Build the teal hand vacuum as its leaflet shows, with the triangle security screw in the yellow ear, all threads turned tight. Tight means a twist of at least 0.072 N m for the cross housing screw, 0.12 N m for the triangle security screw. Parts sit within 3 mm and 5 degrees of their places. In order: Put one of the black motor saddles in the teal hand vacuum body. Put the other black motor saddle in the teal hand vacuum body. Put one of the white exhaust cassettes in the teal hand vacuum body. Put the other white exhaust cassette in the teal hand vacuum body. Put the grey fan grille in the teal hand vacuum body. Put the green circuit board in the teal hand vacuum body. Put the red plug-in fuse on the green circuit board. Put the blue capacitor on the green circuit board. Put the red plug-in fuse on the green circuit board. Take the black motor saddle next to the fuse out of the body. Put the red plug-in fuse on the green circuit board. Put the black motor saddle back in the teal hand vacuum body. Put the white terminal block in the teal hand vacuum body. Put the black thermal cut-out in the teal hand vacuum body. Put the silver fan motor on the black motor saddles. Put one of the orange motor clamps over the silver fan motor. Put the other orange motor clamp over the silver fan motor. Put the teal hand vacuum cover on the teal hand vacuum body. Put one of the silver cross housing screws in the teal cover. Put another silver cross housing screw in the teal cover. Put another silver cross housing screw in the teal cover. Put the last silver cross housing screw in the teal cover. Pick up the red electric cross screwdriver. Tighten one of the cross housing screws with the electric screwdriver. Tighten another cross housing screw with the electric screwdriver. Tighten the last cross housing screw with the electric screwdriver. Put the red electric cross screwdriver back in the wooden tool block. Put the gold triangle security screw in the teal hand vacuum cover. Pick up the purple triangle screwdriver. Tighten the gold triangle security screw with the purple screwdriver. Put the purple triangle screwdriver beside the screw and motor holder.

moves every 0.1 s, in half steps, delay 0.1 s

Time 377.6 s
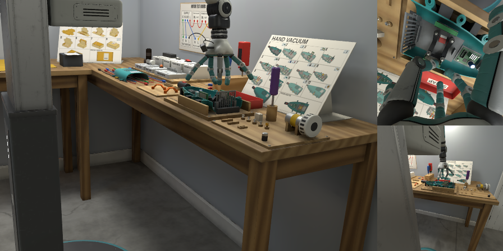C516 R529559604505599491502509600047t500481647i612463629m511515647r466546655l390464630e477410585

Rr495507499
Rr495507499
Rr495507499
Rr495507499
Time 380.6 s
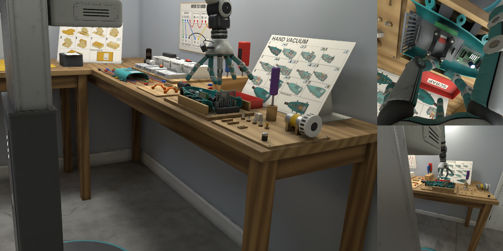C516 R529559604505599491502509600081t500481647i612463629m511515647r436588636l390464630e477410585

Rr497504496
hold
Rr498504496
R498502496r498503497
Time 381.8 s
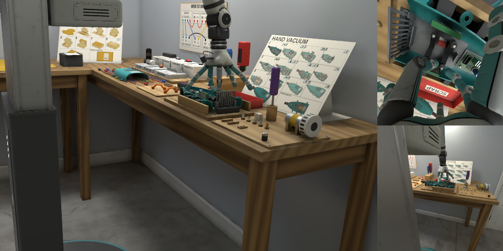C516 R529569604505599491502509600087t500481647i612463629m511515647r431595630l390464630e482417588

R498510499
R499508497
R499504497
R499502497
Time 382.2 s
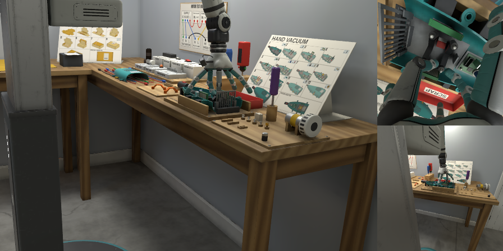C516 R529571604505599491502509600087t500481647i612463629m511515647r431595630l390464630e483418588

hold
hold
Rt500504500m497496500
Rt500507500
hold
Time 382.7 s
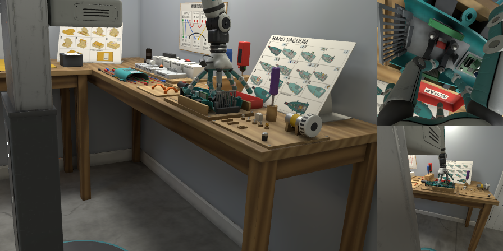C516 R529571604505599491502509600085t500483647i612463629m510514647r431595630l390464630e483419588

Rm498497500
hold
Rt500503498m497496499
Rt500504498m497495499
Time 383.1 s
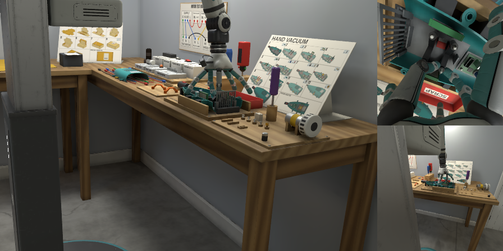C516 R529571604505599491502509600080t500487647i612463629m508511648r431595630l390464630e483419588

Rt500505497m496495498
Rt500506497m496494497
hold
Rm499495497
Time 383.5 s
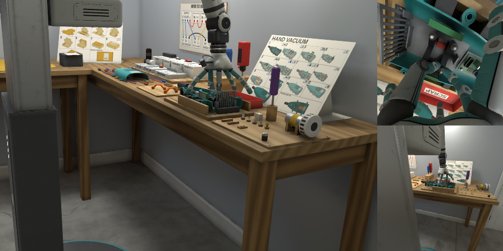C516 R529571604505599491502509600079t500488647i612463629m507511648r431595630l390464630e483419588

hold
Rt500494499m502502500
Rm502503501
Rm502504501
Rt500494500
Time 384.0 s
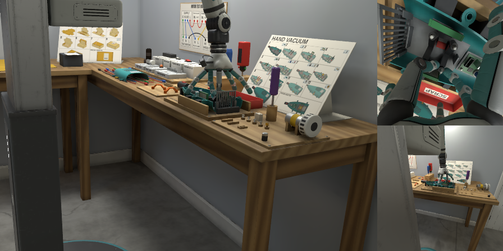C516 R529571604505599491502509600085t500482646i612463629m509513648r431595630l390464630e483419588

Rt500498501m501501500
Rt500500501m501501499
Rm502501500
Rm501501499
Rt500501500m501500499
hold
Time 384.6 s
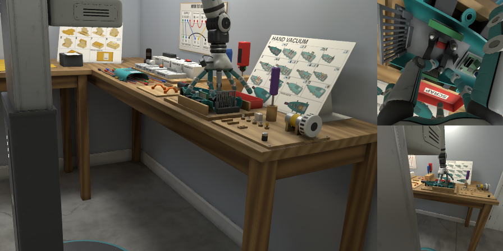C516 R529571604505599491502509600087t500482647i612463629m511515647r431595630l390464630e483419588

hold
R497498498
R495498497
hold
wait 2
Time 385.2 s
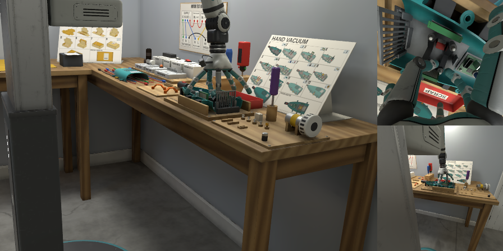C516 R528571604505599491502509600087t500482647i612463629m511515647r431595630l390464630e483418588

Rt500506500m497496500
hold
hold
Rm498497500
Rt500503500m497496499
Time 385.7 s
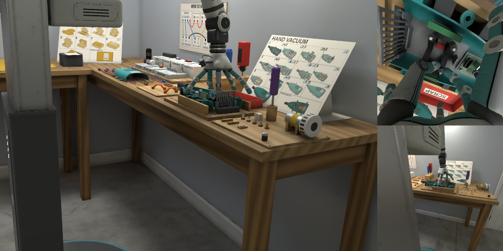C516 R528571604505599491502509600081t500487647i612463629m508512648r431595630l390464630e483418588

Rt500504499m497495499
Rt500505498m496494497
Rt500505497m496493496
Rt500505496
Rt500505496m497493496
hold
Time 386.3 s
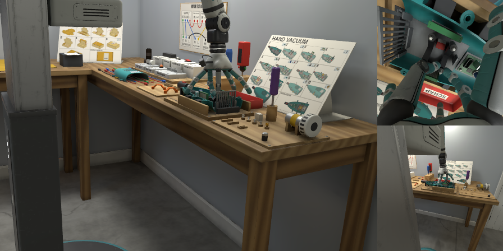C516 R528571604505599491502509600079t500488647i612463629m507511648r431595630l390464630e483418588

hold
R499496497
R499494497
R499490497
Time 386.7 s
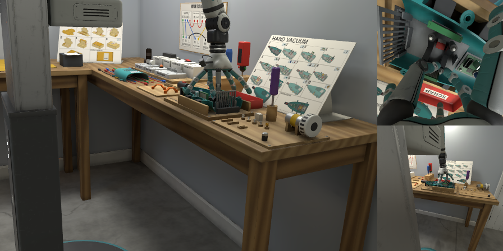C516 R528571604505599491502509600079t500488646i612463629m507511648r431595630l390464630e483418588

R498488499
R498486499
R499486497
R499484497
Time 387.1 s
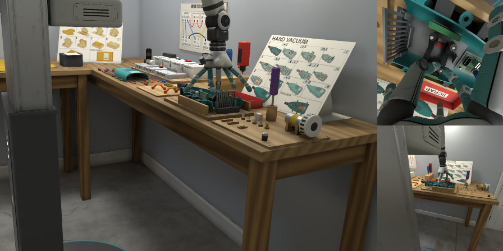C516 R528569604505599491502509600079t500487646i612463629m508511648r431595630l390464630e482416587

R499482497
R499482497
R499482497
R498482499
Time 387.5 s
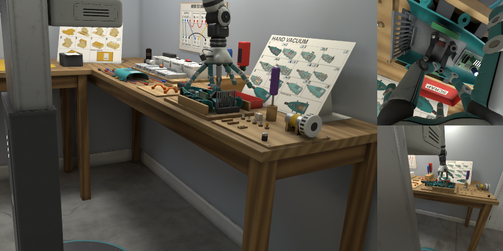C516 R528565604505599491502509600079t500488646i612463629m508511648r431595630l390464630e480414587

R498482499
R499482497
R499482497
R499482497
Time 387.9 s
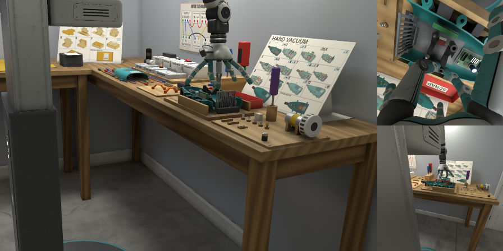C516 R528562604505599491502509600079t500488646i612463629m508511648r431595630l390464630e478411586

R499484497
R499486497
R499488497
R498492499
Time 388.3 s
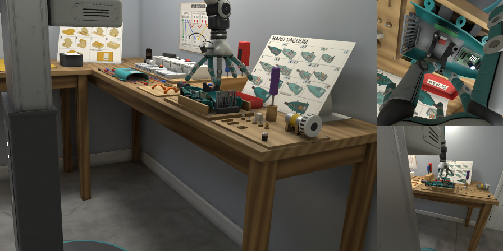C516 R529559604505599491502509600079t500488646i612463629m507511648r431595630l390464630e477409585

hold
hold
R499498497
R499494497
R498478499
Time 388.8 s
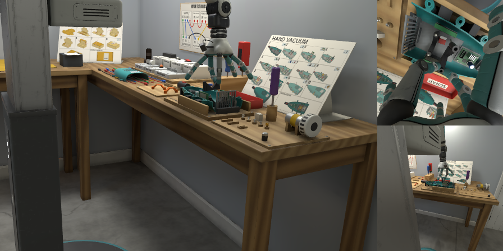C516 R529558604505599491502509600079t500488646i612463629m507511648r431595630l390464630e477409585

R496462507
R492464532
R488476558502498501500
R484490572502498504500
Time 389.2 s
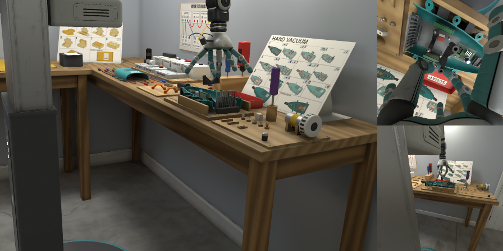C516 R527552609505599491502509600079t500488646i612463629m507511648r431595630l390464630e472406587

R483500574502498504500
R483506574502496504500
R483506574504498505500
R484508572504498505500
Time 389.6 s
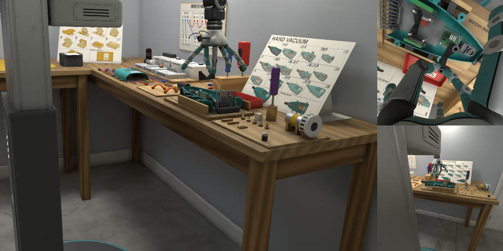C516 R524552626502600493499507600079t500488646i612463629m507511648r431595630l390464630e471409595

R484510572504498505500
R484514572505496503500
R484514572505496503500
R484516572
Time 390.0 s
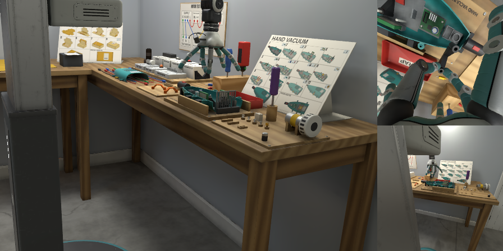C516 R520555642499600495497505600079t500488646i612463629m507511648r431595630l390464630e471415603

R484518572502498504500
R485520570504498505500
R483520569504498505500
R484522568505498503500
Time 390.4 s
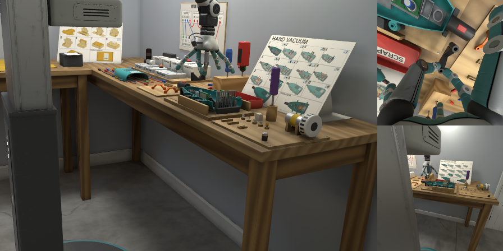C516 R517560659496600497495503600079t500488646i612463629m507511648r431595630l390464630e470424611

R485524566503496502500
R488526558503498502500
R488528549503498502500
R493526531
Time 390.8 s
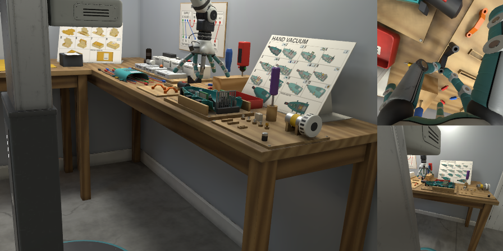C516 R514566673494600498494501600079t500488646i612463629m507511648r431595630l390464630e469434618

R494522517
R497512505
hold
R499498497502500501500
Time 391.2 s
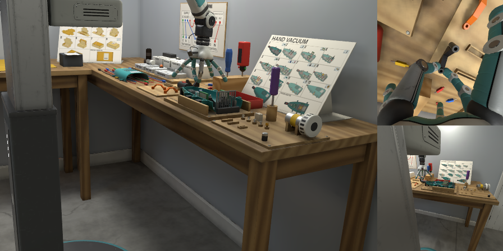C516 R513570677494600499493501600079t500488646i612463629m507511648r431595630l390464630e469437620

hold
hold
R500506496
R500514496501500503500
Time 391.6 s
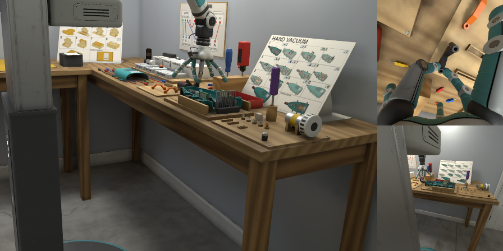C516 R513570677493600499493500600079t500488646i612463629m507511648r431595630l390464630e470438620

R499516497
R501512498
R499508497
R499506497
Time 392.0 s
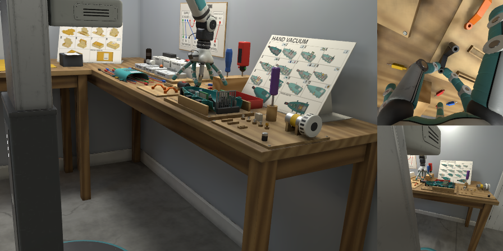C516 R513574677492600499493500600079t500488646i612463629m507511648r431595630l390464630e471441620

hold
R499500497
R499500497
hold
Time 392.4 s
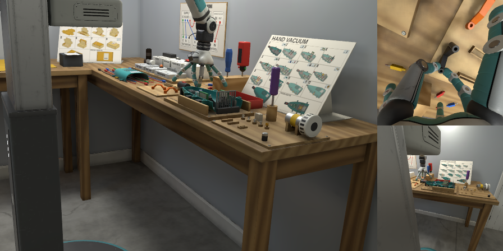C516 R513575677492600499493500600079t500488646i612463629m507511648r431595630l390464630e471441620

hold
hold
Rt500494499m502503500
hold
Rt500494499m503504500
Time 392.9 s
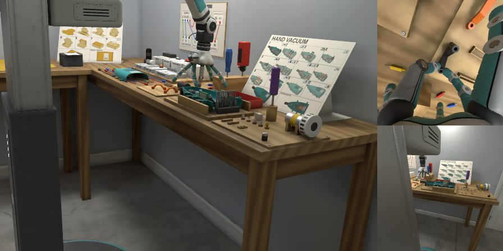C516 R513575677492600499493500600081t500486645i612463629m508512647r431595630l390464630e471441620

Rt500496501
Rt500499502m501501500
hold
Rt500501501m501500500
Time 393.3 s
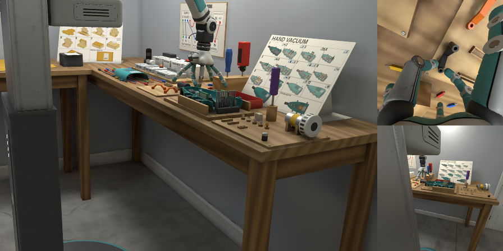C516 R513575677492600499493500600087t500481647i612463629m510515647r431595630l390464630e471441620

Rm501500499
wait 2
R499492497
R499486497
R499480497
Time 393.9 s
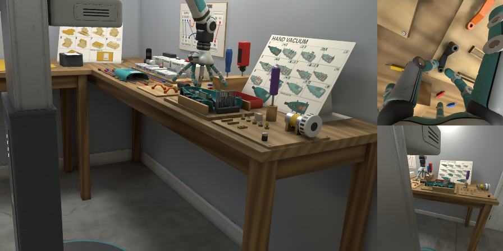C516 R513574677492600499493500600087t500482647i612463629m511515646r431595630l390464630e471440620

R499476497
R498470499
R498466499
R498464496
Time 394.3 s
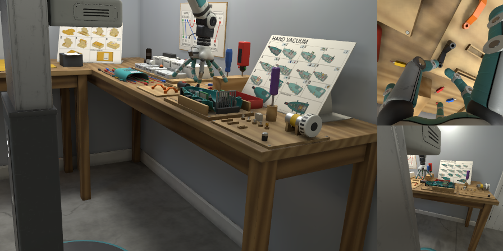C516 R513568677492600500493500600087t500482647i612463629m511515646r431595630l390464630e470436619

R499466494
R499476497
R499492497
hold
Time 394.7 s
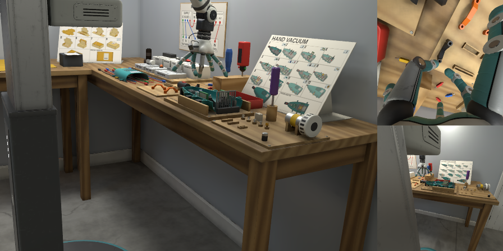C516 R513564677492600500493500600087t500482647i612463629m511515646r431595630l390464630e469433618

hold
R497480489502508501500
R496464479503518502500
R495462459504528505500
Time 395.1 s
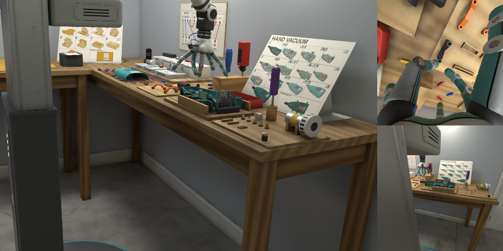C516 R513560675492600501499499600087t500482647i612463629m511515646r431595630l390464630e469429616

R490468440505540508500
R491474426504552512500
R490478421505558515500
R488484420504562517500
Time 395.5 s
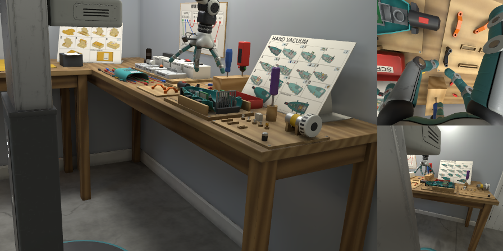C516 R511555661486599509536497593087t500482647i612463629m511515646r431595630l390464630e470418606

R488486420504564521500
R490488421502566523500
R490492421500566523500
R487494422498564527500
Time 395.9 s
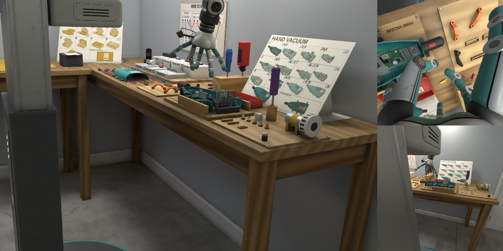C516 R508552644477595520576505565087t500482647i612463629m511515646r431595630l390464630e472411595

R487496422497562528500
R489498423497558528500
R490500425496554526500
R490502428496548526500
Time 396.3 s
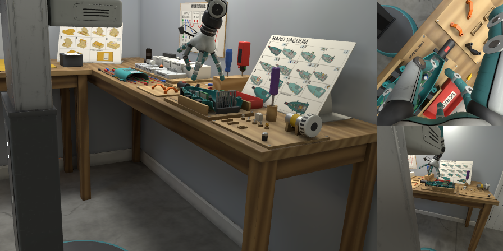C516 R506552628469590530594524525087t500482647i612463629m511515646r431595630l390464630e476409585

R492506434495540523500
R492512441495534520500
R491516450496528518500
R493518463496520514500
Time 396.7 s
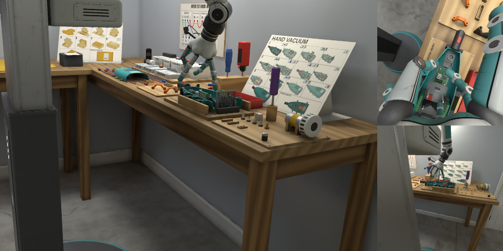C516 R504554616464586536592539498087t500482647i612463629m511515646r431595630l390464630e481410577

R496518476498514508500
R497512489
hold
hold
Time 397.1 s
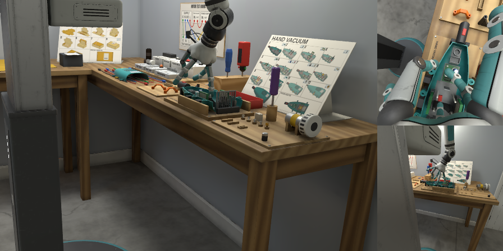C516 R503557613463585538590543492087t500482647i612463629m511515646r431595630l390464630e483412576

hold
R498504499499500502500
R498510499
R498512499
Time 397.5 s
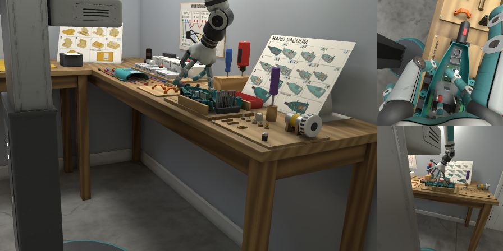C516 R503558613463585537590543491087t500482647i612463629m511515646r431595630l390464630e484413576

R498512499
R498516499
R498518499
R498514499
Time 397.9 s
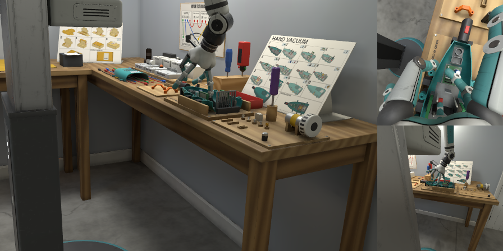C516 R503562613463585537590543491087t500482647i612463629m511515646r431595630l390464630e486416577

R499508497
R499504497
R498504499
R498502499
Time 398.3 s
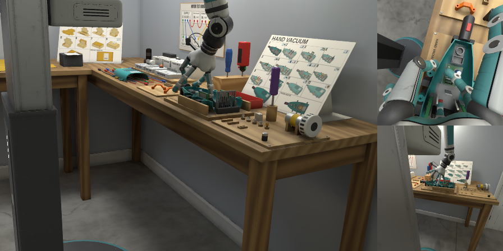C516 R503564613463585537590543491087t500482647i612463629m511515646r431595629l390464630e487417577

Rr501499501
R498500499502500501500
hold
Rr502498501
R499500502
R500500504r502499501
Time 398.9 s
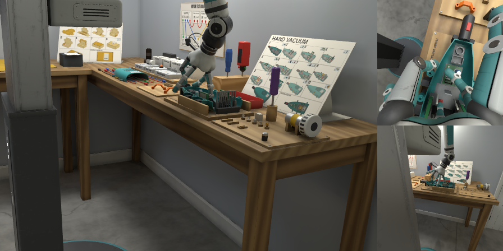C516 R503564613464585537590542491085t500482647i612463629m511515646r433592631l390464630e486417577

R499500506r499502498
R499500506r499503498
R500500507r498502498
R500500507r498502498
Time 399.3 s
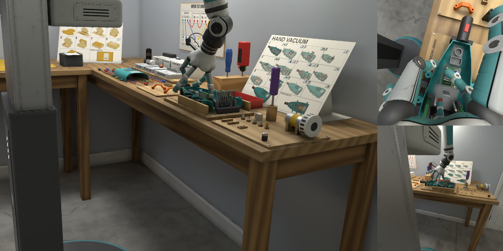C516 R504564615463585537590542491085t500482647i612463629m511515646r433593631l390464630e486417578

R501500506r498502498
R501500506r498502498
R501496503r499503498
R499494502
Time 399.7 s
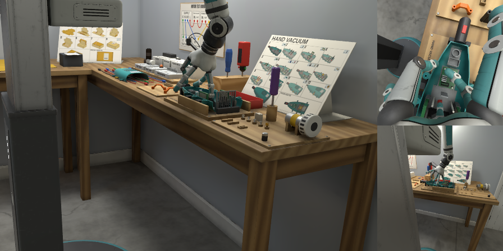C516 R504564616463585537590543491087t500482647i612463629m511515646r430596628l390464630e486418579

R498494499
R499492497r501499501
R500492500
R502494504r501498501
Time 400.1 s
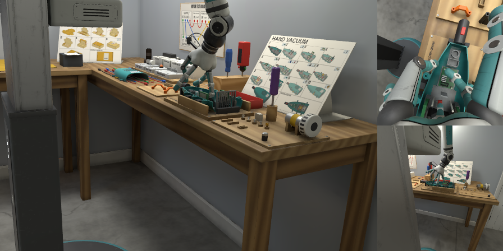C516 R504562617463585538590543491087t500482647i612463629m511515646r431596629l390464630e486417579

R502494504
R502492504
R502492504r499501499
R502494504
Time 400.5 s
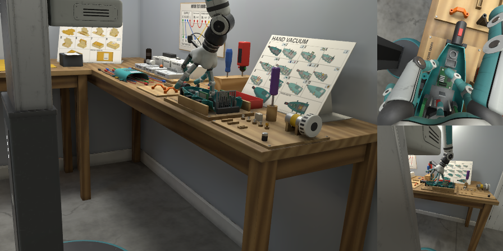C516 R505561618463585538590543491086t500482647i612463629m511515646r432594630l390464630e485417579

hold
hold
hold
R499500502
R501504506
